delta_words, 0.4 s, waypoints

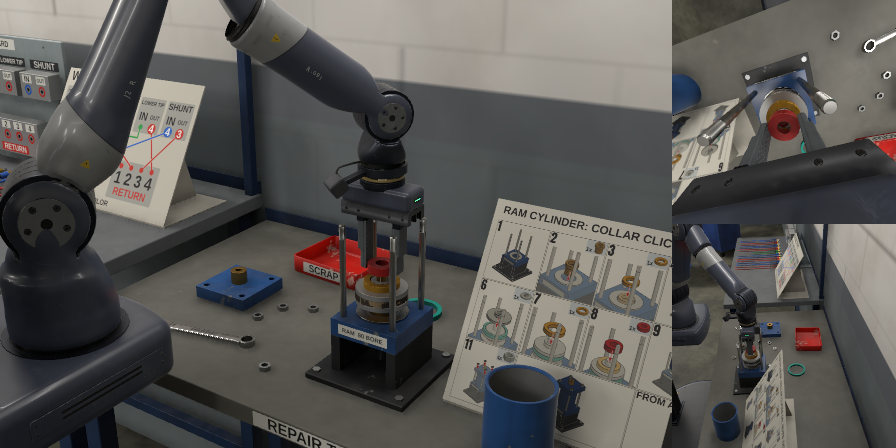R 60 485 1092, 0 100 0, -83 0 56, 41. Base. Camera 665, -1 36 93, 100 2 0

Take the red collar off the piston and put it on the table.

R right 1 up 98 near 8 close 14 B500500500
